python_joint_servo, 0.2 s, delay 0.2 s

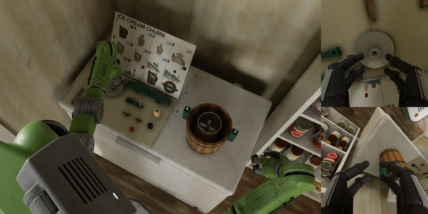R joints 18 -3 72 52 153 141 -24, 573 -243 277, 27 36 -89, -80 60 0, 22, tips 18 -19 147, 18 19 147, -18 19 147, -18 -19 147. L joints 36 27 33 27 147 105 20, 523 513 57, 0 0 -100, 3 100 0, 46, tips 19 31 147, 18 -31 147, -18 -31 147, -18 31 147. Torso joints 832. Base. Camera 97 -167 1370, 32 29 -90, 66 -75 0
right.servo_j([0.314, -0.045, 1.257, 0.901, 2.663, 2.457, -0.413])
right.gripper.move(0.022)
right.move_thumb(0.018, -0.019, 0.147)
right.move_index(0.018, 0.019, 0.147)
right.move_middle(-0.018, 0.019, 0.147)
right.move_ring(-0.018, -0.019, 0.147)
left.servo_j([0.621, 0.463, 0.576, 0.474, 2.569, 1.825, 0.341])
left.gripper.move(0.046)
left.move_thumb(0.019, 0.031, 0.147)
left.move_index(0.018, -0.031, 0.147)
left.move_middle(-0.018, -0.031, 0.147)
left.move_ring(-0.018, 0.031, 0.147)
torso.move(0.832)
base.move(0.000, 0.000, 0.000)

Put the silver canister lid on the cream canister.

left.servo_j([0.623, 0.495, 0.500, 0.461, 2.604, 1.750, 0.366])
left.move_thumb(0.019, 0.030, 0.147)
